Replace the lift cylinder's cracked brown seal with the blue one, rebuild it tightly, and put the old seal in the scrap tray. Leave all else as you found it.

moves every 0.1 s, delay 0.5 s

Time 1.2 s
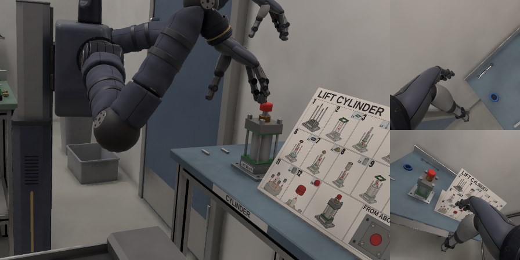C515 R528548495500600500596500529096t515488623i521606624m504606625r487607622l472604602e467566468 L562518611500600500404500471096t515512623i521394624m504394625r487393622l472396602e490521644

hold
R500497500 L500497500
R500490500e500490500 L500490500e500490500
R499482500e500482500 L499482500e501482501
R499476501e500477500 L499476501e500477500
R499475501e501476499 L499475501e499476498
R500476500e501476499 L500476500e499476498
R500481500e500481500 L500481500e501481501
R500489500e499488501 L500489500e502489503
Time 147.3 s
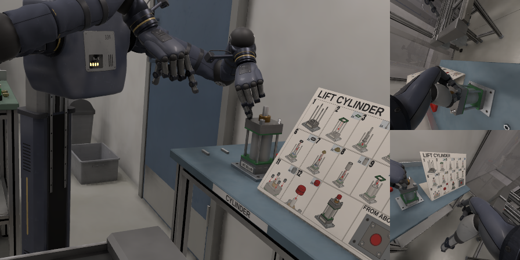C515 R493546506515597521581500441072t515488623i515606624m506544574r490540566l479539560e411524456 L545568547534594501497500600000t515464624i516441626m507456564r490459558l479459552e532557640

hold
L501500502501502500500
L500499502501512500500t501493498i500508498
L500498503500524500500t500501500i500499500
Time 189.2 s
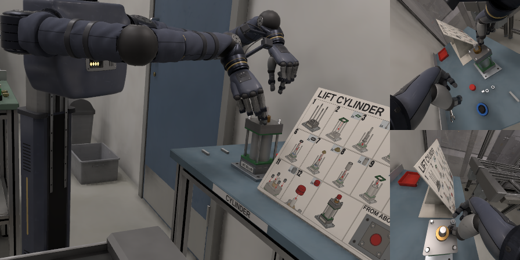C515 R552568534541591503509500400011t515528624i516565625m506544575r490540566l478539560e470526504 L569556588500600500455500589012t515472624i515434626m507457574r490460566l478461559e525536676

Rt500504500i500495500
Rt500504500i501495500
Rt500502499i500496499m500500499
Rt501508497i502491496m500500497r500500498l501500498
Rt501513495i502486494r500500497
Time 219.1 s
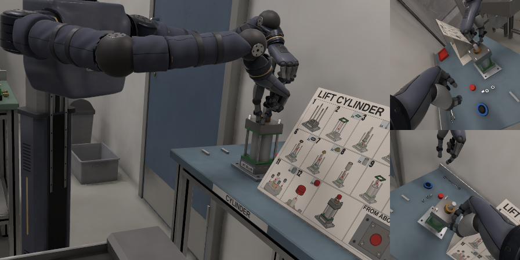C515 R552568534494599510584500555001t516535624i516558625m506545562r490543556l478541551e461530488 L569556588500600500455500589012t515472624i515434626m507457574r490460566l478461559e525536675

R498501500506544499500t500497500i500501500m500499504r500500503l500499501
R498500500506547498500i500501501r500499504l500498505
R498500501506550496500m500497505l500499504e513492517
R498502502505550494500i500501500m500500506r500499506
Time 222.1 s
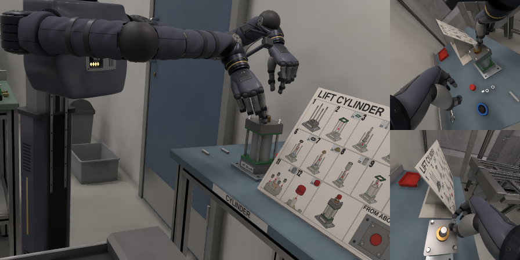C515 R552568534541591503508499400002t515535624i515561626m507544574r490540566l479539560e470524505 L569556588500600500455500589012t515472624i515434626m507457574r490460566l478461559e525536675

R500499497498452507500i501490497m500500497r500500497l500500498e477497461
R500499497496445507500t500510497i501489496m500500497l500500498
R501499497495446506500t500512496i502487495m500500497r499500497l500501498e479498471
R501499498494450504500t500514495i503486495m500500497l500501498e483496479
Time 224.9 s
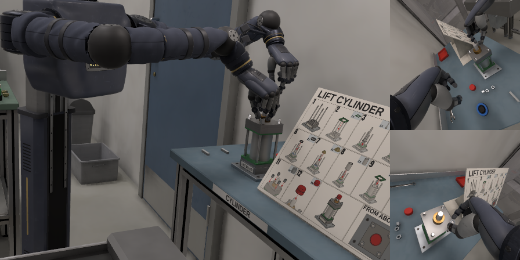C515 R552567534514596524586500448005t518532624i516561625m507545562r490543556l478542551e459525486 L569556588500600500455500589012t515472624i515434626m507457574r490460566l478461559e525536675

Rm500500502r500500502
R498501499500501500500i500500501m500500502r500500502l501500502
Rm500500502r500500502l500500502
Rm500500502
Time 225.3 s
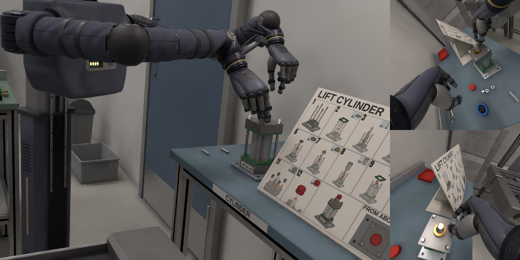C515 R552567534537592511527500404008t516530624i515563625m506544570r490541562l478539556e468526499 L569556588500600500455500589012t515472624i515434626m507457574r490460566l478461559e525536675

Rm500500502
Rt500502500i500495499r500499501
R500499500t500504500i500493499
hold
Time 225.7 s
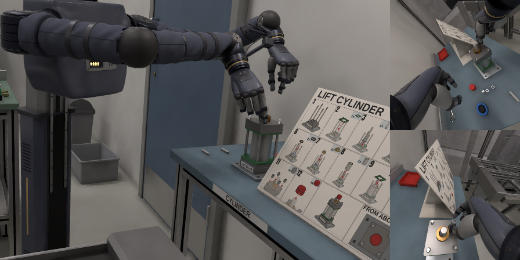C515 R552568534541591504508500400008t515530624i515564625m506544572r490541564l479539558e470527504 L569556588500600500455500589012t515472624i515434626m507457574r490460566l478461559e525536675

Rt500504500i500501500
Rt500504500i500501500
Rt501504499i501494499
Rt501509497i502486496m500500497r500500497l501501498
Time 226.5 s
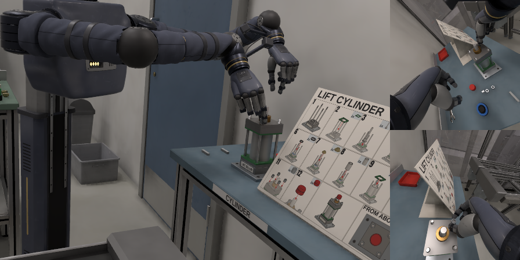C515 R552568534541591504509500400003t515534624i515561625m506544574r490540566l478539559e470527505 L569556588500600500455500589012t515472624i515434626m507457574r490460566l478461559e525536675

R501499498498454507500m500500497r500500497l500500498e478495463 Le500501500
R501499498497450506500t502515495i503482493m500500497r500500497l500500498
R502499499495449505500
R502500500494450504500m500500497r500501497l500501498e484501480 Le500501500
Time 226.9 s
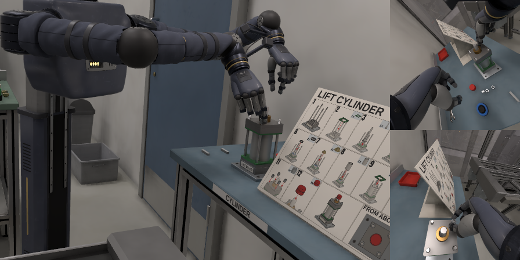C515 R552568534541591504510500400001t515535624i516558625m506544571r490540563l479540557e470527504 L569556588500600500455500589012t515472624i515434626m507457574r490460566l478461559e525536675

R502500500494453503500e489497488
R502500500494456502500m500500497l500501498
R502500501494457501500
R501500501494457500500m500501498r499501499l500501499
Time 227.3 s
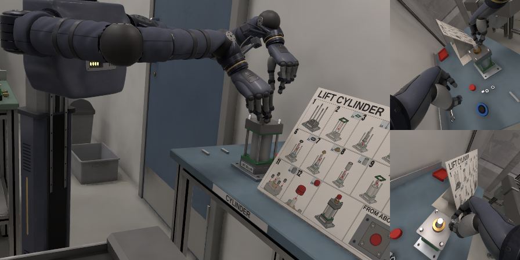C515 R552568534520595522574500432001t515535624i516558625m506544567r490540559l479540554e461526487 L569556588500600500455500589012t515472624i515434626m507457574r490460566l478461559e525536675

R501500501494459499500
R501500501496473498500
Ri503484494r500502499
R500500500500498500500
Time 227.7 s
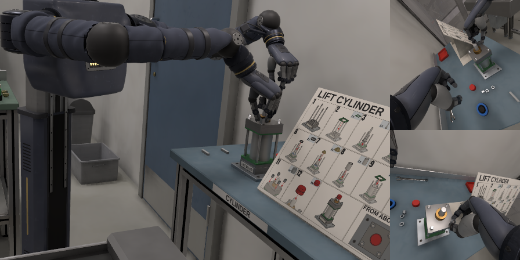C515 R552568534502598521599500487001t515535624i516557625m507544565r490541557l478541552e458525484 L569556588500600500455500589012t515472624i515434626m507457574r490460566l478461559e525536675

R500500500
hold
R500500500500501500500t500514495i502488495
R500499500501511500500t500506498i501495498e497492495
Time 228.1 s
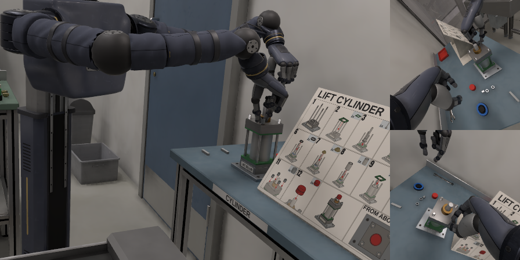C515 R552568534494599512591500541002t516534624i516556625m507545563r490541556l478542551e460529487 L569556588500600500455500589012t515472624i515434626m507457574r490460566l478461559e525536675

R499498499503522501500t500499500i500501500 Le500498501
R499497499504532501500t500498500i499502500e492492491
R499496499505539500500t500497500i499503500
R498498500506542499500t501497500i500503500
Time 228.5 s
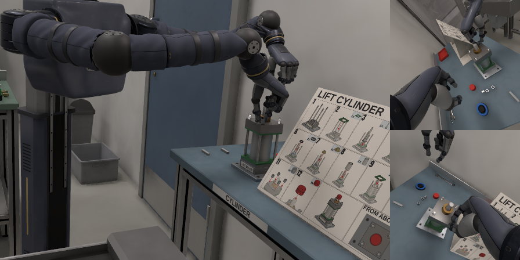C515 R552568534494599512591500542002t516534624i517557625m507545563r490543556l478542551e460530487 L569556588500600500455500589012t515472624i515434626m507457574r490460566l478461559e525536675

R498499499507544498500i500503500
R499500500507545497500
R498501501506549496500m500500502r500499502l500500501
R498502502506553495500t499500500i499502500m500498504r500498504l501498503e520495527
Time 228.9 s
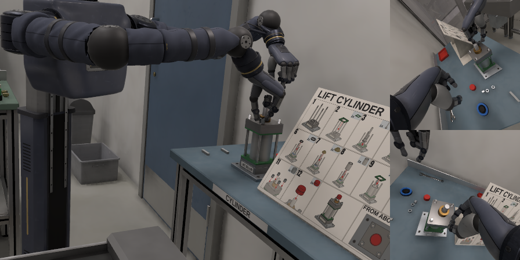C515 R552567534500598519600500499005t516532624i516559625m507545563r490543556l478542551e458525484 L569556588500600500455500589012t515472624i515434626m507457574r490460566l478461559e525535676

R498503503505556493500m500499508r500499503l501497504
R498503503503557493500m500500505r500499506l501498505
R498503503501541495500m500500503
R498502502500517498500m500500502l500500503
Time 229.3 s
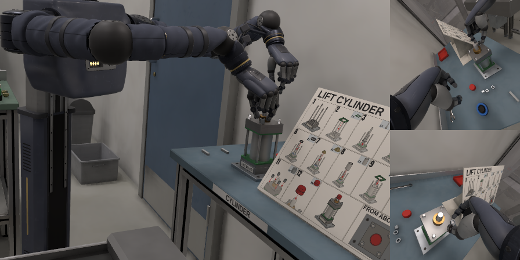C515 R552566534516596523582500443009t517529625i516562625m507545563r490543556l478542551e459524485 L569556588500600500455500589012t515472624i515434626m507457574r490460566l478461559e525535676

R499501500500504500500r500500502
R499501499m500500502r500500502l500500502
Rt500501500i500499500m499500503r500499502
Rt499505500i500495500
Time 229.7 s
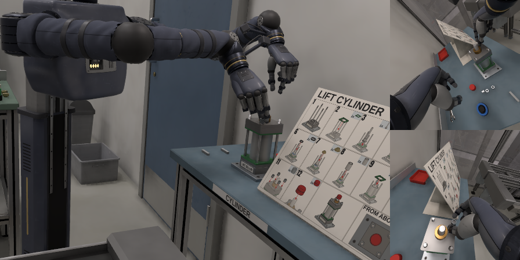C515 R552567534540592507516500401009t515530624i515564625m507544570r490541561l479539556e468524500 L569556588500600500455500589012t515472624i515434626m507457574r490460566l478461559e525536675

Rm500500502r500500501
Rt500505500i500495500m500500501
Rt500505500i500500499
Rt500503500
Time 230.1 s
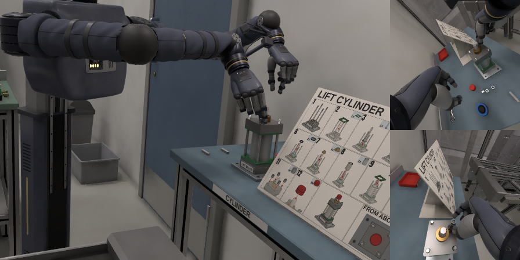C515 R552568534541591503508500400009t515530624i515564625m507543572r490540565l478539559e470525505 L569556588500600500455500589012t515472624i515434626m507457574r490460566l478461559e525536675

Rt501505498i501493498m500500499
Rt501511496i502486496m500500497r500500497l501501498
R500500500500499500500t502516494i504480494
R500500499500486502500m500500497r500500497l501500497
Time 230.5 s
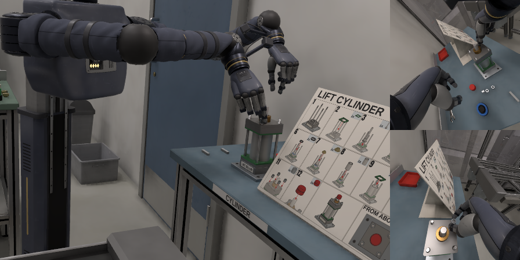C515 R552568534541591503508500400002t515535625i515561626m506543574r490540566l478539559e470525505 L569556588500600500455500589012t515472624i515434626m507457574r490460566l478461559e525536675

R501500498499467505500m500500497r500500497l500500498
R501500497497453507500m500500497l500500498e477495462
R500499497496446507500t502515494i500486494m500500497r500500497l500500498
R501499497495446506500
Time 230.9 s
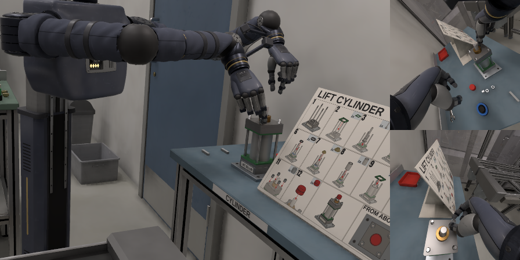C515 R552568534541591503509500400000t515536624i516560625m506544572r490540564l479540558e470525505 L569556588500600500455500589012t515472624i515434626m507457574r490460566l478461559e525536675

R501500497494450505500m500500497r500501497l501501498e484497479
R501499497494453503500
R501499497494456502500i501487495m500500497r500501497l500501498
R501499497494458501500
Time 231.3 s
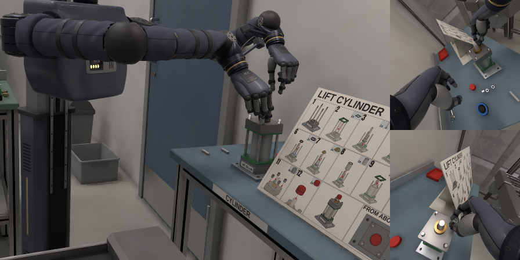C515 R552568535524595520566500425000t515538624i519556625m506544568r490540561l479540555e463524490 L569556588500600500455500589012t515472624i515434626m507457574r490460566l478461559e525537675

R501499497494458499500
R501499498495458498500m500501498r499501499l500501499
R501500498495458498500
R501500498496462498500e513503517
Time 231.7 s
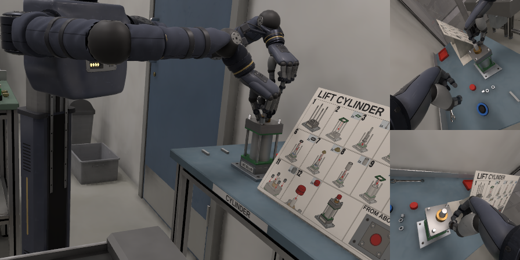C515 R552568535502598520599500487000t516538623i517555625m506544565r490541558l479541553e458525484 L569556588500600500455500589012t515472624i515434626m507457574r490460566l478461559e525536676

R502499497498470499500
R502498497500481499500t497515495r500501499l500500499
R502497497
R501495496t494515494
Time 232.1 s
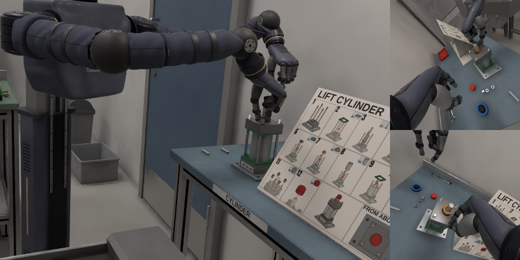C515 R552568535494599512591500540000t518538624i516555625m506544563r490542556l478541552e460529486 L569556588500600500455500589012t515472624i515434626m507457574r490460566l478461559e525536675

R501493496
R502491497
R502492496t497511496i502488495
R503492497
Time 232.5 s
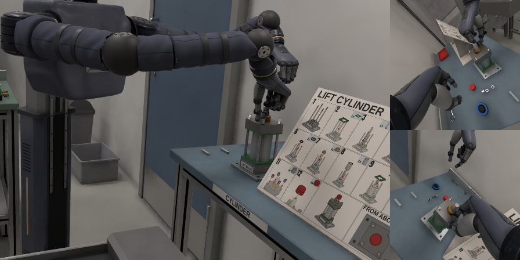C515 R552568535492599508570500572000t520539624i516555625m506545563r490543556l478542551e465530493 L569556588500600500455500589012t515472624i515434626m507457574r490460566l478461559e525536675

R501492499
R499494501t497495502i499504502m500500503r500499502l501499502
R499496501t497499502i500500502m500499512r500497511l501497509
Ri500498501
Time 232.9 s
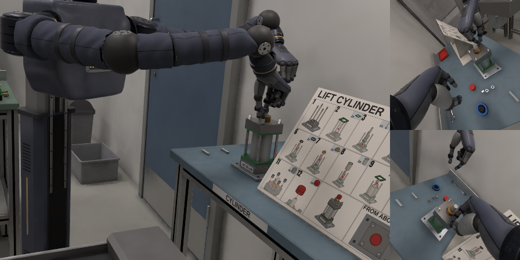C515 R552565535493599508570500572000t519543622i517552624m506545563r490543555l478542551e465529493 L569556588500600500455500589012t515472624i515434626m507457574r490460566l478461559e525536675

Ri501496499r500499507
Rt501508498i502490497m500500501r500501501l500500501
Rt501513495i502486495m500500497r500500497l501500497
Rt500505498i500494498r500500498l501500498
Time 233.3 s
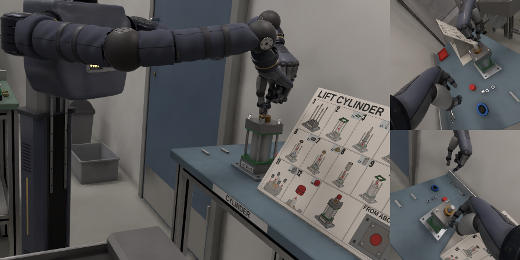C515 R552562534493599508570500571000t516540624i516555626m506544567r490541559l478540554e465528494 L569556588500600500455500589012t515472624i515434626m507457574r490460566l478461559e525536675

R499501500500507500500t500502499i500497499
R498503499500516500500t500494500i499506500m500500501r500500501l500500501
R498503498501525500500t500488500i499513500m500500503r500500502l500500502
R499501498504531500500t500488500i499513500
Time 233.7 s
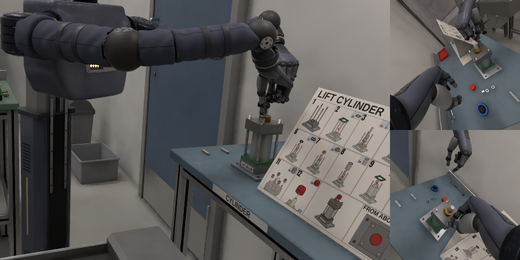C515 R552562534493599508570500571000t515542625i517552626m506543573r490540565l479539559e465528494 L569556588500600500455500589012t515472624i515434626m507457574r490460566l478461559e525536675

R499500498506535500500i499509500
R499500499506536501500r500500501e489486488
R499500499506536501500
R499500499506536500500
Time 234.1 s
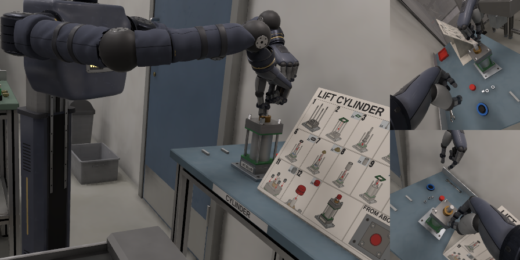C515 R552563534494599509584500554000t515536624i516556626m506543573r490540565l479539558e462527489 L569556588500600500455500589012t515472624i515434626m507457574r490460566l478461559e525536675

R499501500506536500500
R499500500505536499500e503487506
R498499501505537498500
R498499501504537497500
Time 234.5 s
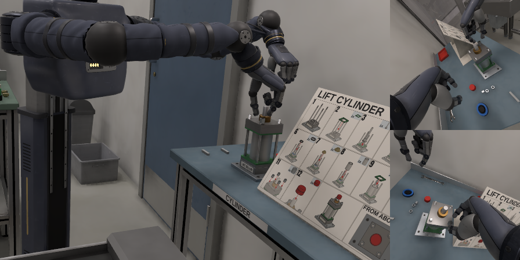C515 R552563534501598519600498504011t515528624i515565626m506544574r490540566l479539559e457523483 L569556588500600500455500589012t515472624i515434626m507457574r490460566l478461559e525536675

R498500501504536496500
R498501501504536496500e515497520
R498501502504536496500
R499500502503536496500
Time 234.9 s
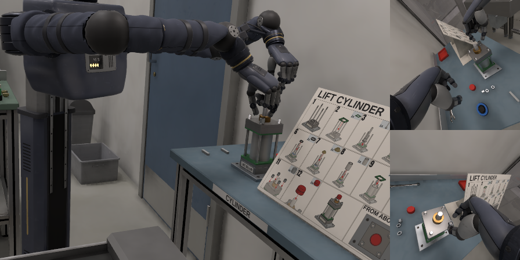C515 R552564534513597523591498458011t515528624i515565626m506544574r490540566l479539559e457519484 L569556588500600500455500589012t515472624i515434626m507457574r490460566l478461559e525536675

R499501502503532497500e517500528
R499501502502526497500
R499501501501518498500
R499500501501510499500
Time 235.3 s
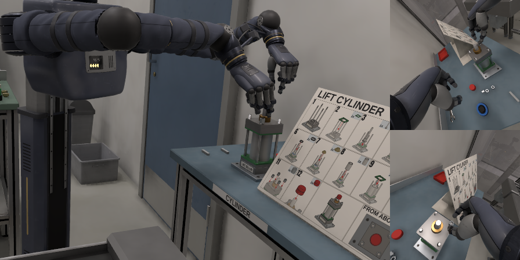C515 R552563534530594517556498417011t515528624i515565626m506544574r490540566l479539559e462517491 L569556588500600500455500589012t515472624i515434626m507457574r490460566l478461559e525536675

R499500500501505500500
hold
hold
hold
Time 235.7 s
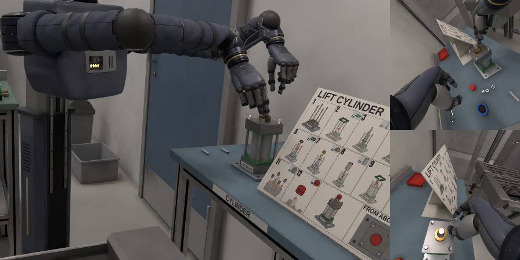C515 R552563534540591506515499401011t515528624i515565626m506544574r490540566l479539559e468517502 L569556588500600500455500589012t515472624i515434626m507457574r490460566l478461559e525536675

hold
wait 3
R499500499
hold
hold
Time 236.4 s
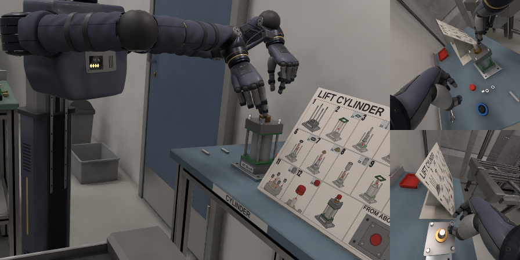C515 R551563534540591504509500400011t515528624i515565626m506544574r490540566l479539559e470518504 L569556588500600500455500589012t515472624i515434626m507457574r490460566l478461559e525536675

R500503500
R500507500
R501509500
R501508500
R500506500
R499504501
